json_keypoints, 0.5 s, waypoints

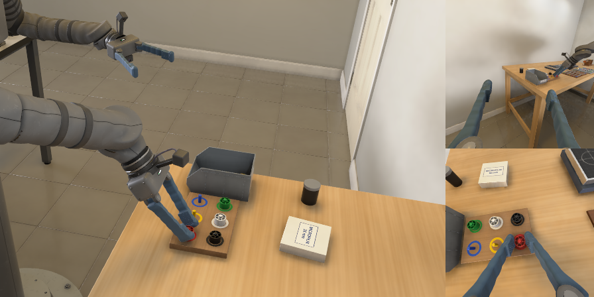R 626 -332 34, 57 -9 -82, -15 -99 0, 23. L 474 247 154, 75 -66 -7, -66 -74 -12, 124. Camera 661 -1083 690, 3 85 -52, 100 2 8
{"right": {"points": [558.3, -321.7, 132.8, 629.4, -310.7, 34.3, 622.9, -353.5, 34.3]}, "left": {"points": [383.8, 326.6, 162.5, 425.8, 194.2, 145.7, 521.3, 300.7, 162.3]}}

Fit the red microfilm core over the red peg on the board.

{"right": {"points": [558.2, -321.6, 131.5, 630.5, -304.2, 33.2, 622.0, -359.9, 33.3]}}
